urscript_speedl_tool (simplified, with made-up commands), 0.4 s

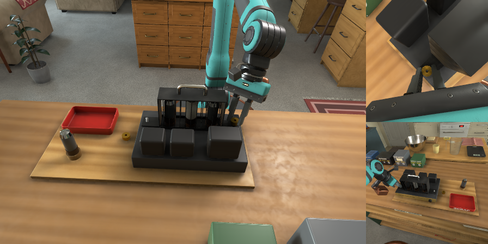R 162 464 523, -22 92 -32, -82 0 57, 22. Base. Camera 547, 1 68 74, 100 -2 0

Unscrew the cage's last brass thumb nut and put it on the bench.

speedl(in_tool([0.002, -0.007, 0.003, -0.68, 0.00, 1.64]), a=5)
rq_move(173)
set_base([0.000, 0.000, 0.000])
